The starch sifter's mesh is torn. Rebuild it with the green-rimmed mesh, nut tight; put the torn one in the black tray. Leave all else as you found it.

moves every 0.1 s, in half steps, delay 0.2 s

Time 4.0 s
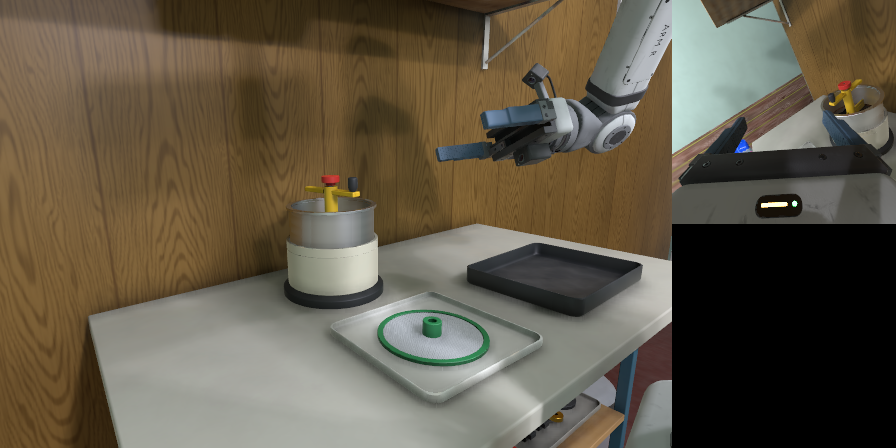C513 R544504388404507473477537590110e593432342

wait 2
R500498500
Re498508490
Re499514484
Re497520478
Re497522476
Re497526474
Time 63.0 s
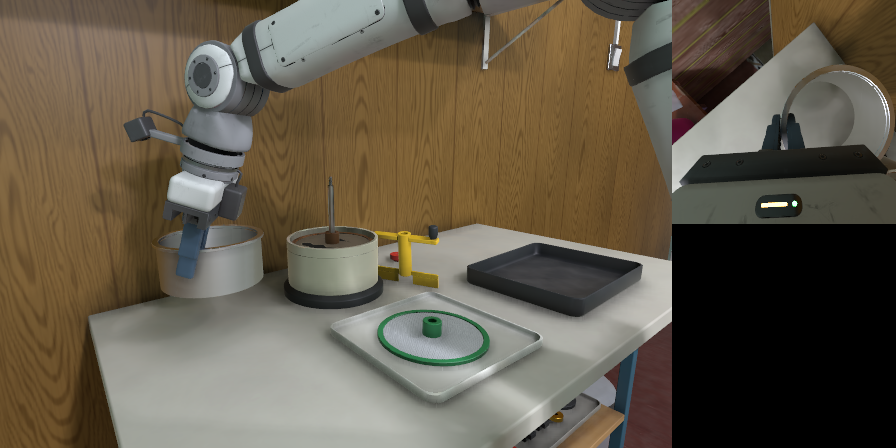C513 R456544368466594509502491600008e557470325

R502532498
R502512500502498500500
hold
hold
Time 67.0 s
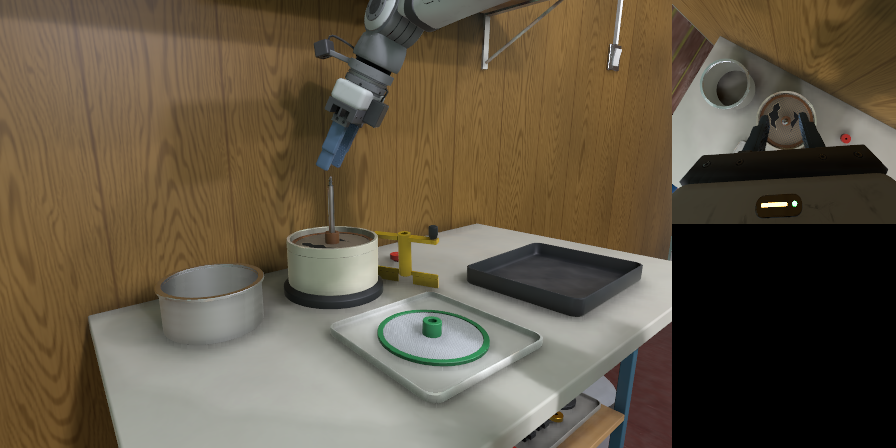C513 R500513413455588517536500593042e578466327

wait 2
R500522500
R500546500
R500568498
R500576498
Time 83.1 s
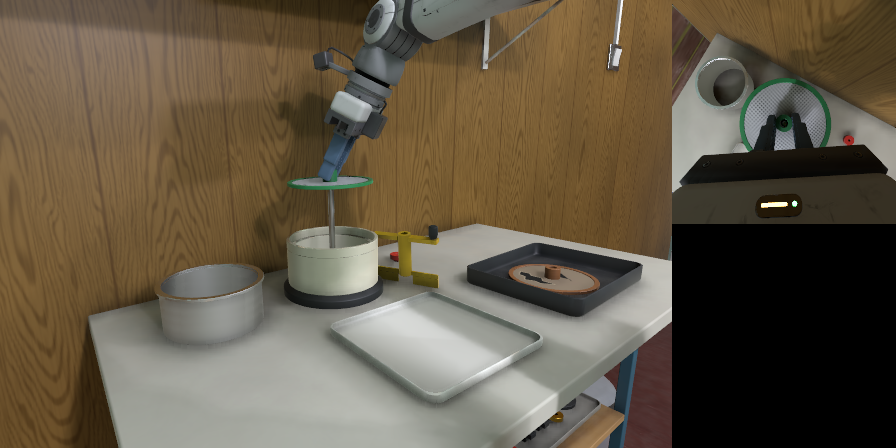C513 R499517413456588517536500593022e578466327

R500510500
R500510500
R500506500
R500504500
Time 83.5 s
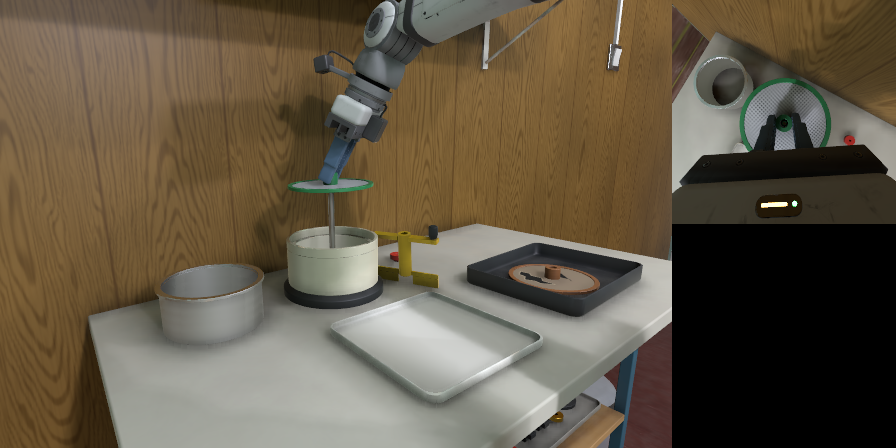C513 R500519413456588517536500593022e578466327

hold
hold
hold
R500520500
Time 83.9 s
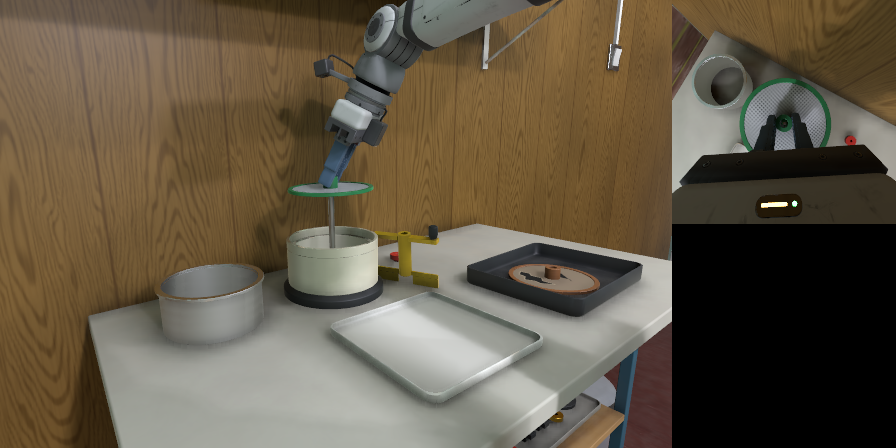C513 R500520413456588517536500593022e578466327

R500542500
R500560500
R500562498
R502564498
R502562498
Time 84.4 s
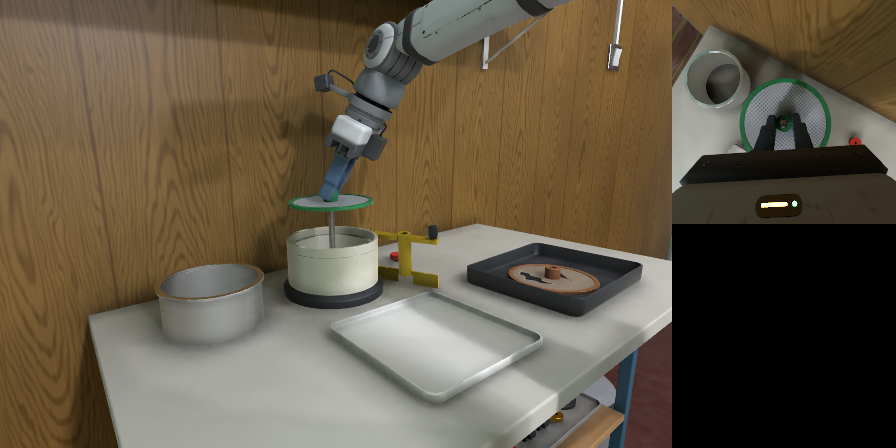C513 R499527413455588517536500593022e578466327

R502552498
R500538500
R500526500
R500522498
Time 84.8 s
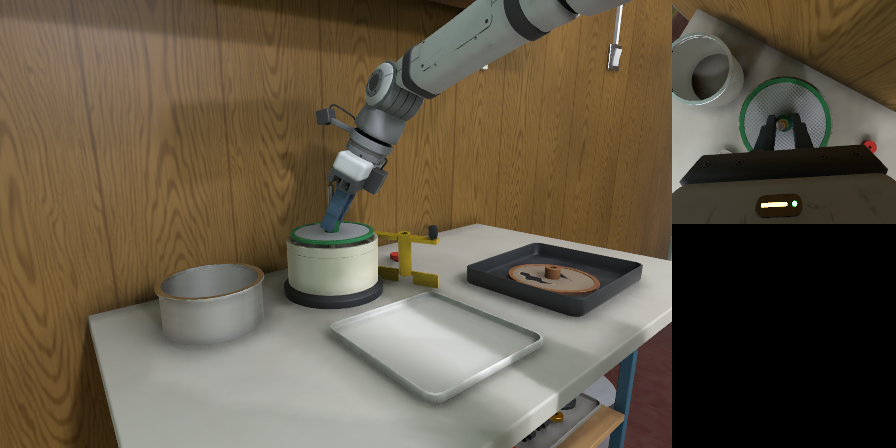C513 R500539413455588517536500593022e577466329

hold
hold
hold
R500500500500500500500
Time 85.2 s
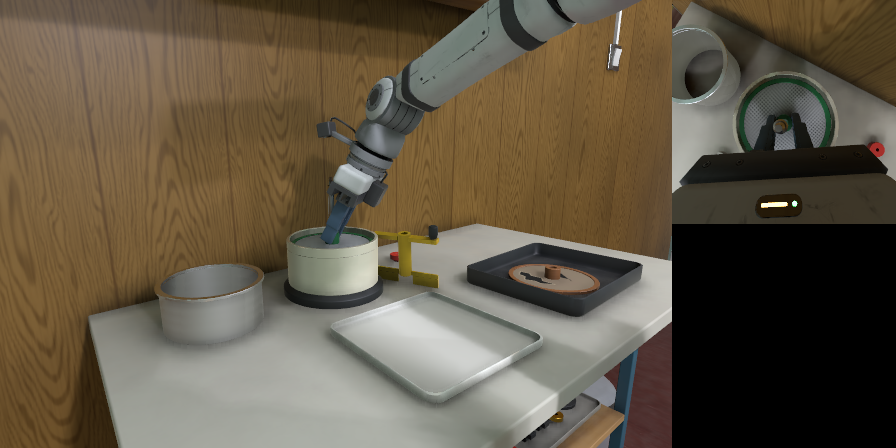C513 R499543413455588518537500593022e576467330

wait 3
R500500500500500500520
R500504500
hold
R500504500
hold
hold
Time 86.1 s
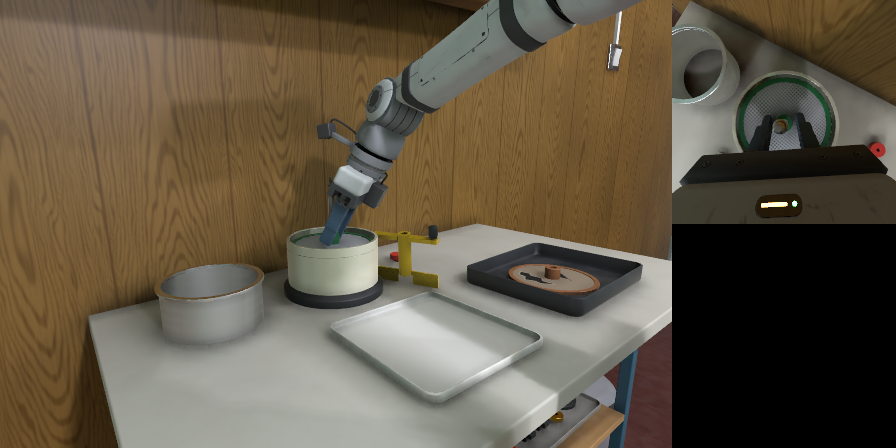C513 R499544413455588518536500593038e576467330

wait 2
R508480496
R516456493
R524436491
R524432493
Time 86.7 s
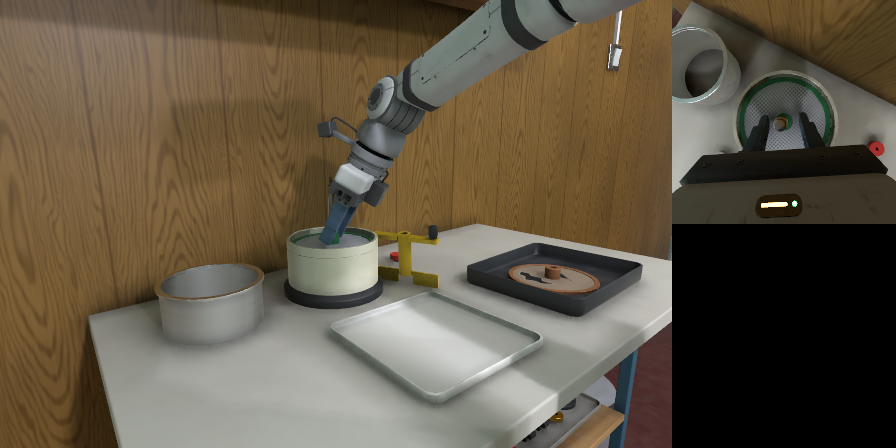C513 R500542413455588517536500593042e576467329

R524430493
R522428489
R517426479500498498500
R501430466500494496500
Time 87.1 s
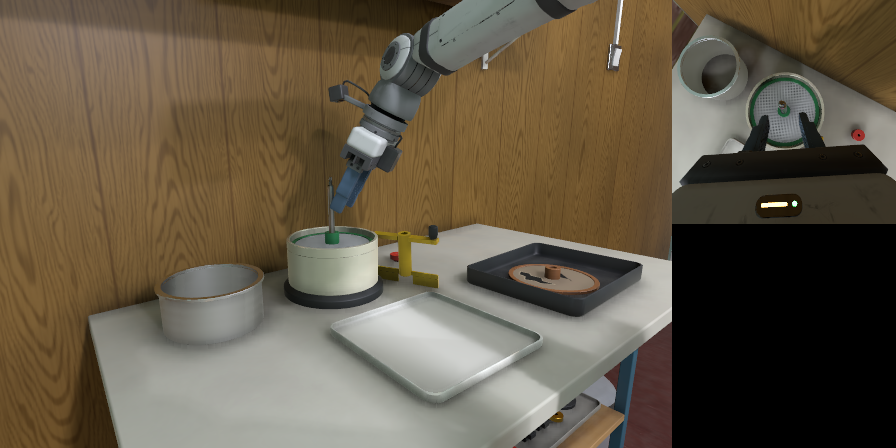C513 R505528411455588518536500593042e580465324

R474450449502490494500
R448476436502486492500
R428504430504484492500
R418522429504482492500
